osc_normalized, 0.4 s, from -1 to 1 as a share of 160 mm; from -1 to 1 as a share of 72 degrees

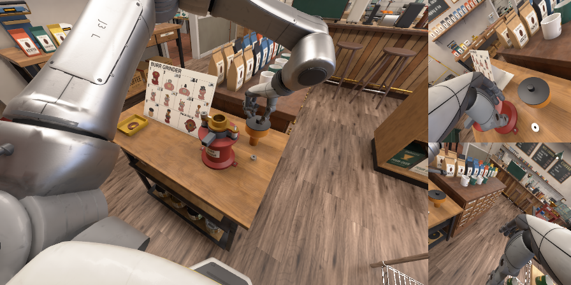R 406 -390 444, 0 0 -100, 100 0 0, 104, tips 9 -10 133, 25 112 135, 7 113 135, -11 113 131. L 585 82 227, -1 0 -100, -47 -88 0, 30, tips 15 -28 135, 26 -74 136, 7 -73 135, -11 -43 71. Base. Head 25 45. Camera 127 31 545, 64 30 -71, 42 -91 0

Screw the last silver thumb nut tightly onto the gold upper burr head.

[0.002, 0.002, 0.000, 0.000, 0.000, 0.000, -1.00, 0.000, 0.000, 0.000, 0.000, 0.000, 0.000, 0.000, 0.000, 0.000, 0.000, 0.000, 0.000, 0.028, -0.131, -0.655, -0.001, -0.002, 0.131, 0.42, 0.000, 0.000, 0.000, 0.000, 0.000, 0.000, 0.000, 0.000, 0.000, 0.000, 0.000, 0.000, 0.000, 0.001, 0.001, 0.000, 0.000]
